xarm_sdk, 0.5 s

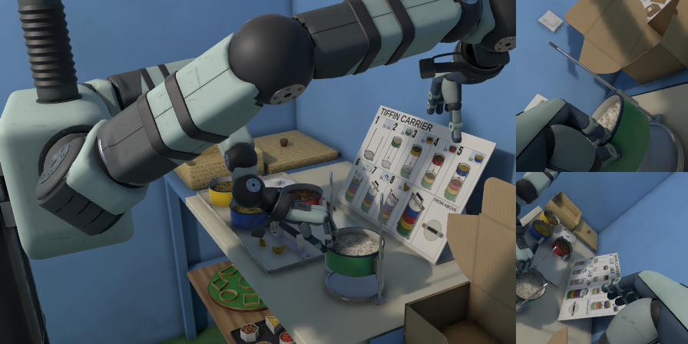R 598 -246 420, 6 16 -99, 31 94 17, 81, tips 13 -10 103, 18 89 104, 3 90 105, -11 90 102. L 515 -11 105, 36 -14 -92, -82 42 -39, 0, tips 14 -32 104, 18 -44 106, 6 -41 104, -10 -42 101. Base. Camera 82 -872 654, 30 88 -36, 94 -34 -6
right.set_servo_cartesian([597.9, -246.0, 420.4, 170.5, 0.3, 161.5])
right.set_gripper_position(850)
right.move_thumb(12.5, -10.3, 103.3)
right.move_index(17.7, 89.0, 104.3)
right.move_middle(3.3, 89.6, 105.3)
right.move_ring(-10.5, 89.9, 102.2)
left.set_servo_cartesian([514.8, -10.7, 105.1, -157.3, 2.0, -116.2])
left.set_gripper_position(0)
left.move_thumb(14.3, -32.3, 103.7)
left.move_index(17.7, -43.5, 105.8)
left.move_middle(6.0, -41.3, 104.2)
left.move_ring(-10.4, -42.0, 101.3)
base.move(0.0, 0.0, 0.0)

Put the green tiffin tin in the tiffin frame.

right.set_servo_cartesian([597.7, -246.4, 420.4, 170.5, 0.3, 161.5])
left.set_servo_cartesian([515.1, -10.4, 57.1, -156.8, 1.9, -116.3])
left.move_thumb(16.7, -71.3, 77.7)
left.move_index(14.8, -17.4, 90.8)
left.move_middle(4.1, -32.2, 99.1)
left.move_ring(-9.4, -36.0, 98.4)
